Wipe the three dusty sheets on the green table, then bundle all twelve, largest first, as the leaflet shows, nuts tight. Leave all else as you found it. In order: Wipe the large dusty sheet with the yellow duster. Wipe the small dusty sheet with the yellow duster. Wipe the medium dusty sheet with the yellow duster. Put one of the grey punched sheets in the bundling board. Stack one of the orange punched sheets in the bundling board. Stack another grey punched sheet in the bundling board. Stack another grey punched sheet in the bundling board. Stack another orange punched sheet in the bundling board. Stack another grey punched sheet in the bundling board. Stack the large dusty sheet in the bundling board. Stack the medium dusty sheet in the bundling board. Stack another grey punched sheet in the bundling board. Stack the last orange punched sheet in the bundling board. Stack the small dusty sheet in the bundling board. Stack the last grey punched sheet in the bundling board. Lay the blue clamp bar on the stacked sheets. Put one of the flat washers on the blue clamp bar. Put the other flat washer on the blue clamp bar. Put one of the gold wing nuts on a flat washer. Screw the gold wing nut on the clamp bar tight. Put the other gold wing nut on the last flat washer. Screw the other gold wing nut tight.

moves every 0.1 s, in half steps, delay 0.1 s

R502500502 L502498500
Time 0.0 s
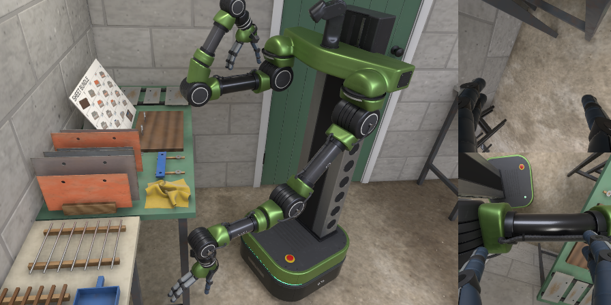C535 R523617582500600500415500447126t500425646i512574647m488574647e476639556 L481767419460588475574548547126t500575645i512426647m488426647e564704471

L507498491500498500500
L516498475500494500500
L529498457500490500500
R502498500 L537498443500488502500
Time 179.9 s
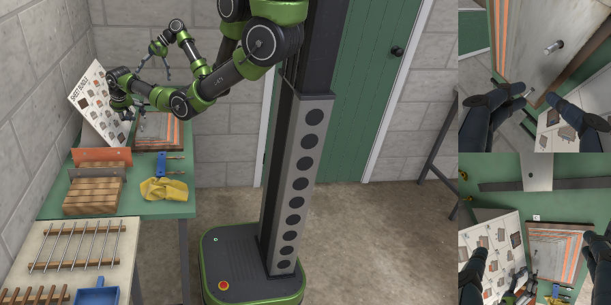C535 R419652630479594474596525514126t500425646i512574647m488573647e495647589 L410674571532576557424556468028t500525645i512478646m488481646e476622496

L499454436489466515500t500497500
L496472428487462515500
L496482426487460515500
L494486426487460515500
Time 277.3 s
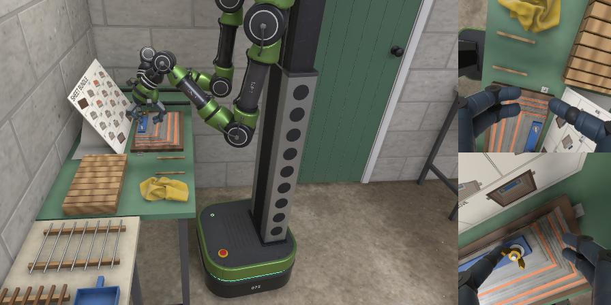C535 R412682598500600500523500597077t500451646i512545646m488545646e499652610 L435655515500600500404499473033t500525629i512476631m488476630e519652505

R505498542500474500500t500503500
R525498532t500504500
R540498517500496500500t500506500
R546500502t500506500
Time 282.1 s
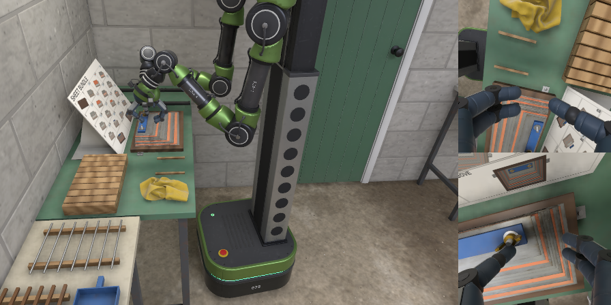C535 R417682597501600499505501600063t500465645i512545646m488545646e499652610 L436654516499600499404499473033t500525629i512476631m488476630e519651505

R512500501t500477498
hold
Rt500499499
Rt500512501
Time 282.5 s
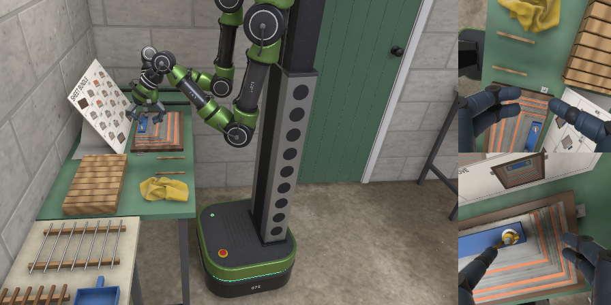C535 R418682597500600499505501600090t500438644i512545646m488545646e501652609 L435655515500600500404500473033t500525629i512476631m488476630e519652505

Rt500515502
hold
hold
R494500500t500503500
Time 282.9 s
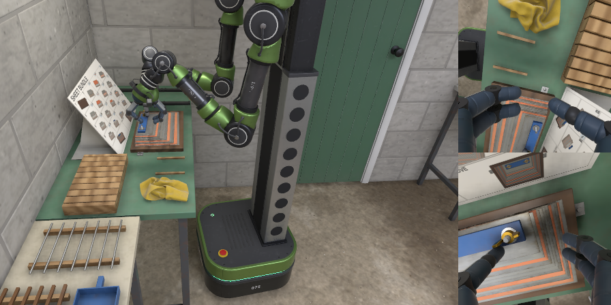C535 R419682598500600500506500600077t500451645i512545646m488545646e502652610 L435654516500600499404499473033t500525629i512476631m488476630e519652505

R488498499500502500500
R488498497500516500500t500501500
R492498495500532502500
R491498493500544502500
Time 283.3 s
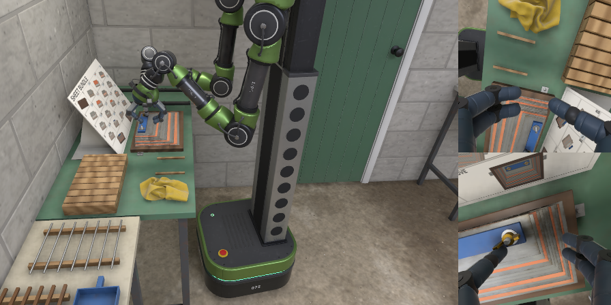C535 R418682598501600500508500600074t500453645i512545646m488545646e501652610 L436654516499600500404499473033t500525629i512476631m488476630e519652505

R490498495500550502500
R490498497500552502500
R488498501500552502500
R488498503500554502500
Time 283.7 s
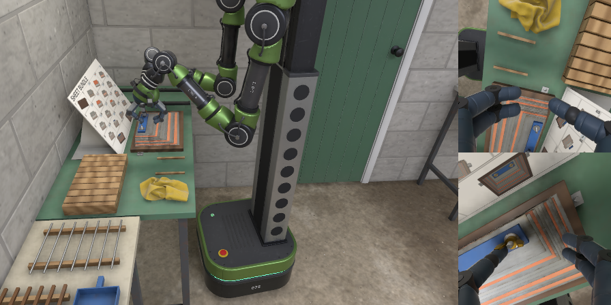C535 R418682596501600500528500596074t500454646i512545646m488545646e505652609 L436654515499600500404499473033t500525629i512476631m488476630e519651505

R489498507500554502500
R489498511502556502500
R491498517502556502500
R494498519502556504500
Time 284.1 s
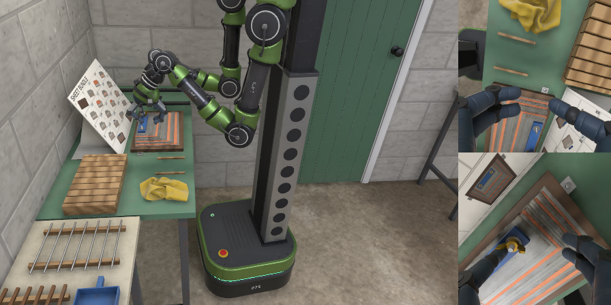C535 R419682595501600499556500583074t500453646i512545646m488545646e510652609 L436654515499600500404499473033t500525629i512476631m488476630e519651505

R494498523502556504500
R496498522502558504500
R496498522502556504500
R494498525502544504500
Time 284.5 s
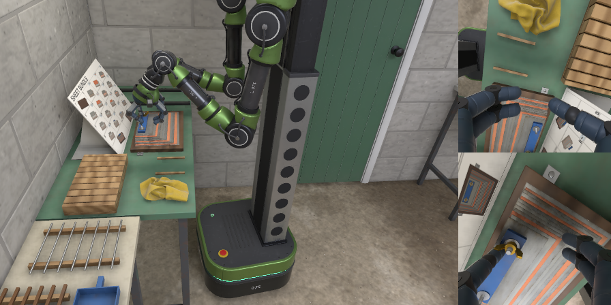C535 R420682595501600499576499565078t500450645i512545646m488545646e515652609 L436654515499600500404499473033t500525629i512476631m488476630e519651505

R490498529t500506499
R489498531t500508499
Rt500509500
Rt500511500
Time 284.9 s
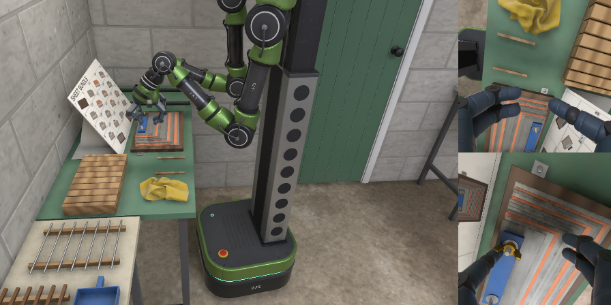C535 R421682594501600499583500555080t500448645i512545646m488545646e517652610 L436655514499600500404499473033t500525629i512476631m488476630e519651505

Rt500512500
Rt500513500
Rt500514500
R488496527t500515500
R491498515t500516500
R492498503t500516500
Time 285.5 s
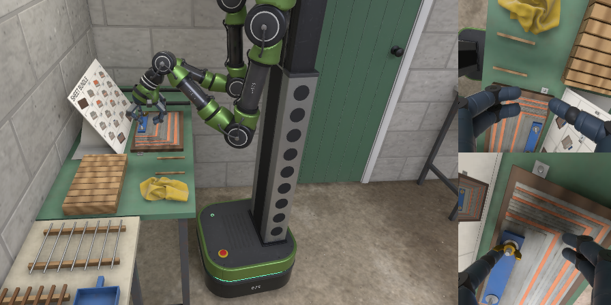C535 R421682594501600499583500556079t500449645i512545646m488545646e517652610 L436655515499600500404499473033t500525629i512476631m488476630e519651505

R495498492502518502500t500516500
R499488490
R501472490t500512500
R503448494
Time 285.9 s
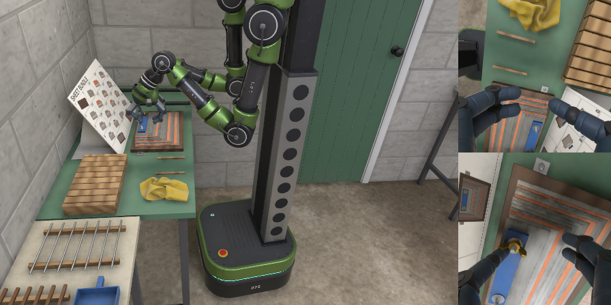C535 R420682593501600500586500552072t500456646i512545646m488545646e517652611 L435655516500600500404499473033t500525629i512476631m488476630e519651505

R502422498t500507499
R488418519502502500500t500501500
R460438551504498496500t500491500
R439462585503496492500t500489500
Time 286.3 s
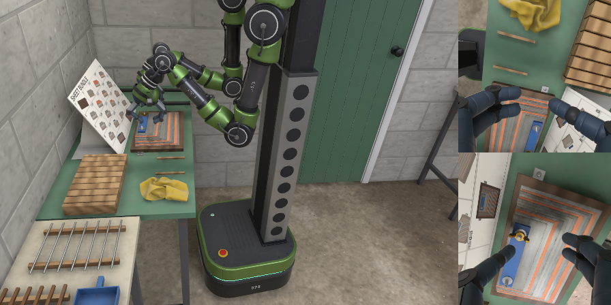C535 R419670593500600501587499549064t500464645i512545646m488545646e512652610 L436654516499600500404499473033t500525629i512476631m488476630e519651505

R427478606505492490500t500491500
R429486614505490492500
R431488618505488494500t500498500
R436490620503484494500
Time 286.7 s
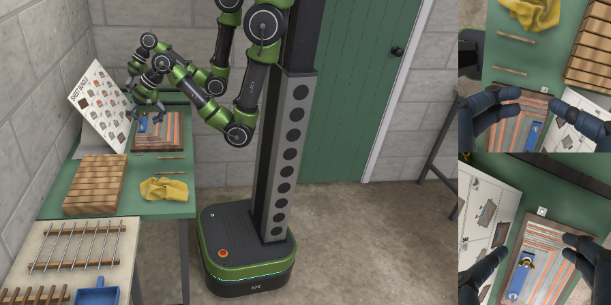C535 R407666611506600503584493553074t500454645i512545646m488545646e495652610 L435655516500600500404499473033t500525629i512476631m488476630e519652505

R434492620503482494500
R427498614504478496500
R416504605502472498500
R404514582502468500500
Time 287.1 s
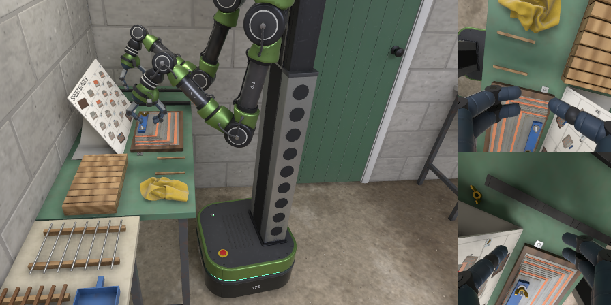C535 R395666631509599505577490563074t500454645i512545646m488545646e479648617 L435654516499600500404499473033t500525629i512476631m488476630e519652505

R392522551500462502500
R387538517500462504500
R393552487500466506500
R416566475500474506500
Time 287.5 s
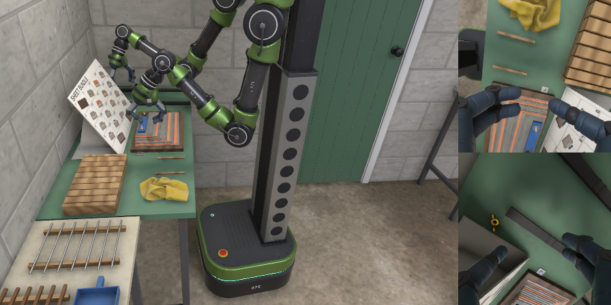C535 R376671640508599507562490578074t500454645i512545646m488545646e463641624 L435654516500600499404499473033t500525629i512476631m488476630e519652505

R452574478500484504500
R481564488
R498538494
hold
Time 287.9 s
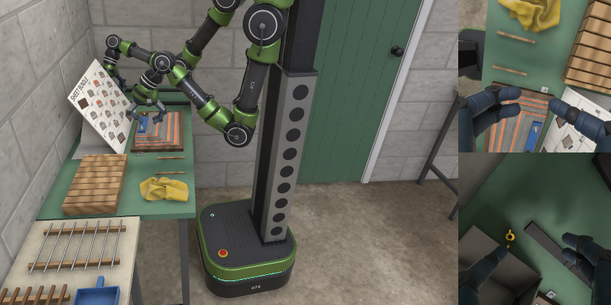C535 R367682637506600507555491583074t500454645i512545646m488545646e456637624 L435655516500600499404499473033t500525629i512476631m488476630e519652505

hold
hold
hold
hold
R504516500
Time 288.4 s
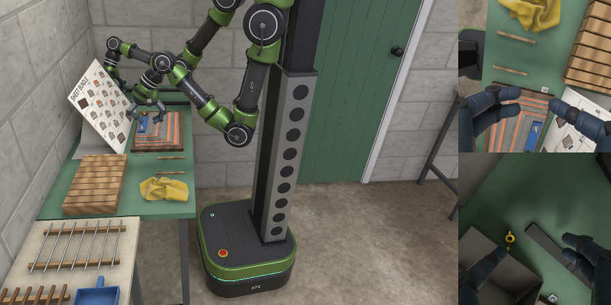C535 R367683637505600507555491583074t500454645i512545646m488545646e456637624 L435655516500600499404499473033t500525629i512476631m488476630e519652505

R504532500
R506538500
R504534500
R504528500
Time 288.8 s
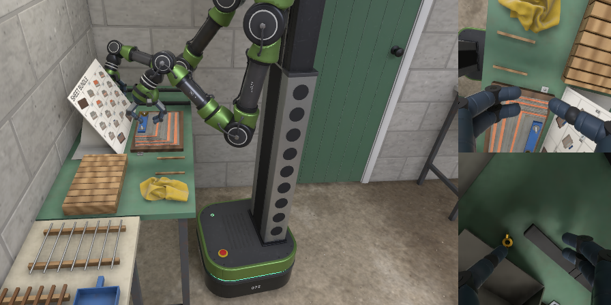C535 R367688637505600507555491583074t500454645i512545646m488545646e457637624 L435654516500600499404499473033t500525629i512476631m488476630e519652505

R504526500
hold
hold
hold
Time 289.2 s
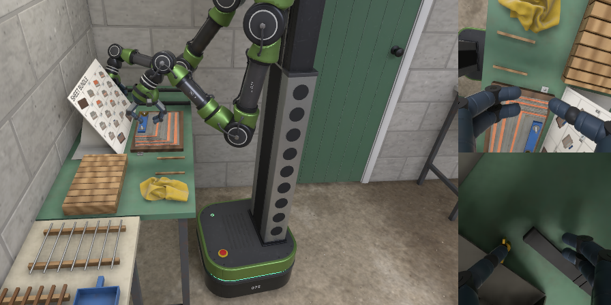C535 R367692637505600507555491583074t500454645i512545646m488545646e457637624 L435654516500600499404499473033t500525629i512476631m488476630e519652505

R502502500
R495502510
R488502521502500500500
R483500532
R481500536t500500501
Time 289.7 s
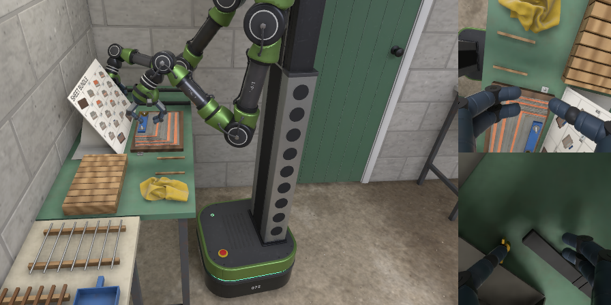C535 R367692639505600507555492583075t500453645i512545646m488545646e456637625 L436654516500600500404499473033t500525629i512476631m488476630e519651505

R481500536
R481500536
R481500536
R481500536t500502500
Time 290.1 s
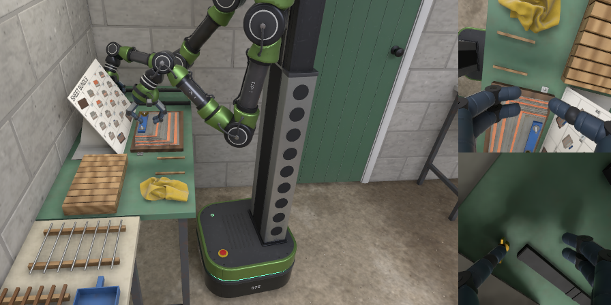C535 R363692645505600507555492583076t500452646i512545646m488545646e452633628 L435654516500600500404499473033t500525629i512476631m488476630e519652505

R481500534t500503500
R483500534
R488500523
hold
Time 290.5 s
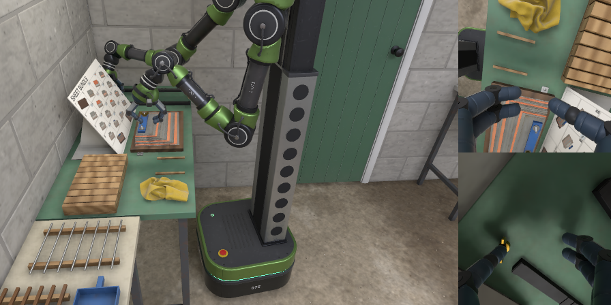C535 R359692651505600507554491583075t500453646i512545646m488545646e447628631 L435654516500600500404499473033t500525629i512476631m488476630e519652505

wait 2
Rt500502500
hold
R502490500t500508492i500490489m500491491
R502476500t500512486i500487485m500488486
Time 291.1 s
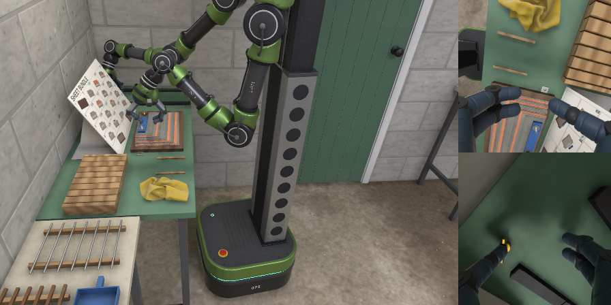C535 R358692652505600507555491583074t500454645i512545646m488545646e446627632 L435654516500600499404499473033t500525629i512476631m488476630e519652505

R504464496500506502500t500512485i500488486m500488485
R509466489498514502500t500511491i500490493m500490492
R515470483496522504500t500499500i500501500m500501500
R514468477494530504500t500502498i500498499m500498499
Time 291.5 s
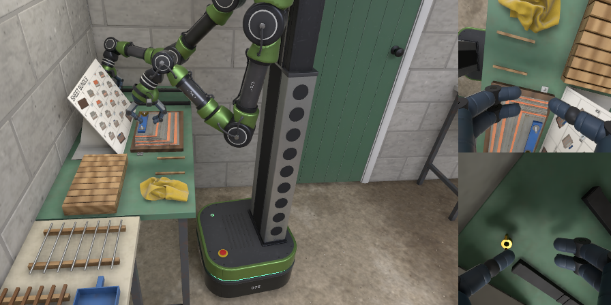C535 R359688652504600507557492581045t500468631i512530631m488531631e448629632 L435654516500600499404499473033t500525629i512476631m488476630e519652505

R506464473495536506500t500502499i500496499m500495499
R496460472493540507500t500503498i500498499m500498498
R484476473494538504500t500505499i500496499m500496499
R474504476494534504500t500503499i500498499m500498499
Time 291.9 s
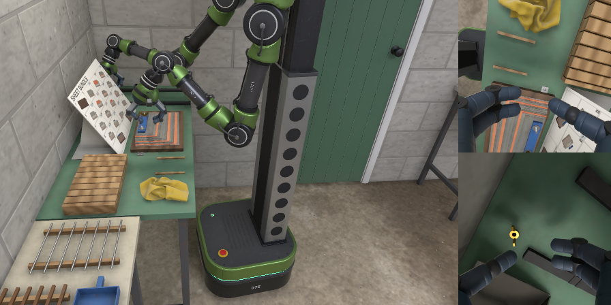C535 R360683648502600503572496569040t500470630i512527631m488527631e453633629 L435654516500600499404499473033t500525629i512476631m488476630e519652505

R474532482496524502500t500503500i500498500m500497500
R483550489t500502499i500498500m500498500
R494546497t500500501i500500501m500500501
R502530498t500501500i500499500m500499500
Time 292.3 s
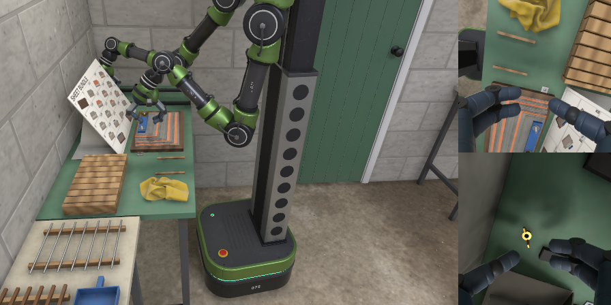C535 R355686645501600500583499556034t500474629i512525630m488525630e452633627 L435654516500600499404499473033t500525629i512476631m488476630e519652505

hold
hold
hold
hold
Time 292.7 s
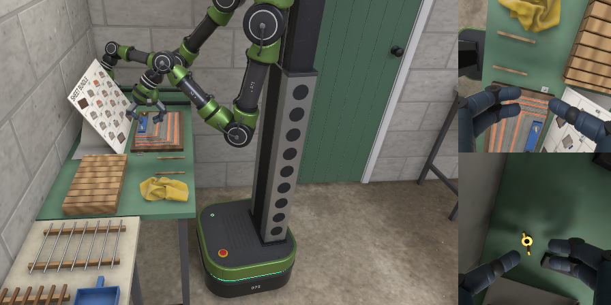C535 R355690645501600500583499556033t500474629i512524631m488524631e452633627 L435654516500600499404499473033t500525629i512476631m488476630e519652505

R492512495500500502500
R481528490
R481536490500500502500
R489534493
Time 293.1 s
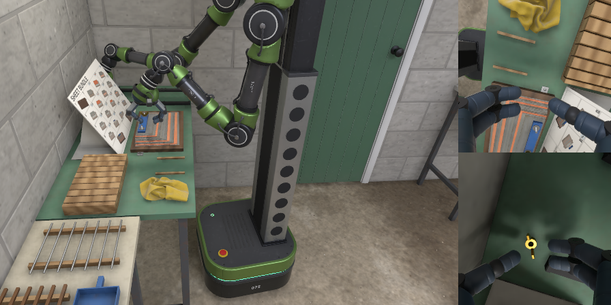C535 R354692644500600500583500556032t500474629i512524630m488524631e451632627 L435654516500600499404499473033t500525629i512476631m488476630e519652505

R498530496
R502528498
hold
hold
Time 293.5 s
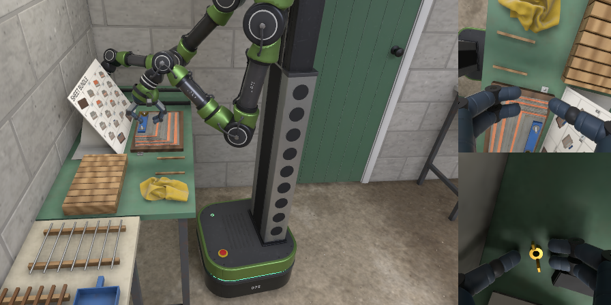C535 R352699643500600500583500556032t500474629i512524630m488524631e449631627 L435654516500600499404499473033t500525629i512476631m488476630e519652505

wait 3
Rt500504500i500496500m500496500
Ri500495500m500495500
Rt500504500i500495500m500495500
Rt500504501i500495500m500495500
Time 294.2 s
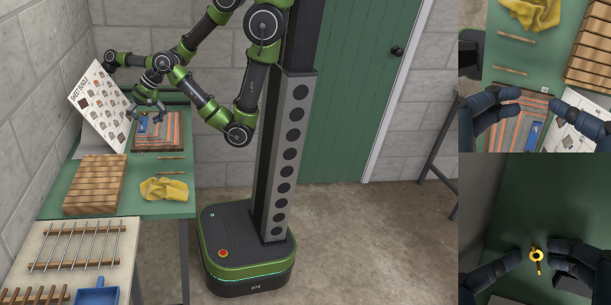C535 R352699643500600500583500556029t500476629i512523630m488523631e449631627 L435654516500600499404499473033t500525629i512476631m488476630e519652505

Rt500504501i500495500m500495500
Rt500504500i500495500m500495500
Rt500505500i500495500m500495500
Rt500505500i500495500m500495500
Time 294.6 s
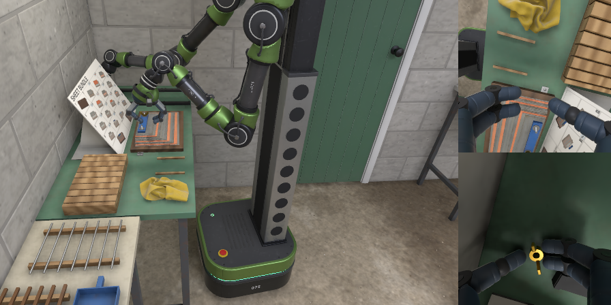C535 R352699643500600500583500556017t500482629i512516630m488516631e449631627 L435654516500600499404499473033t500525629i512476631m488476630e519652505

Rt500504500i500495500m500495500
R502500498t500504501i500495500m500495500
Rt500501500i500500499m500499500
Rt500502499i500499499m500498499
